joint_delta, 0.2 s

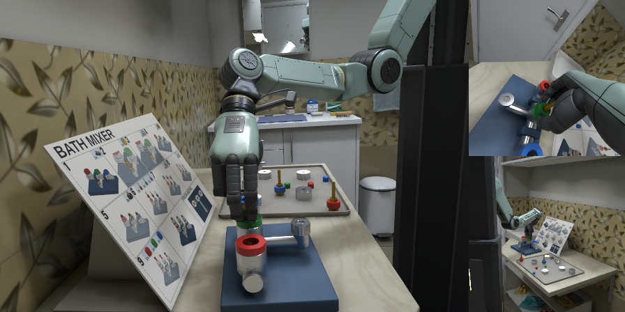R joints 28 28 72 30 -79 -57, 681 -192 119, 0 -1 -100, 88 47 0, 36, tips 19 29 149, 31 83 150, 8 84 150, -13 49 79. Torso joints 753. Base. Camera 1104 140 337, -75 -62 -23, -63 78 -7

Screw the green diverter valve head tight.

R511567384554436319498t500502500i500499500m500499500r500500500
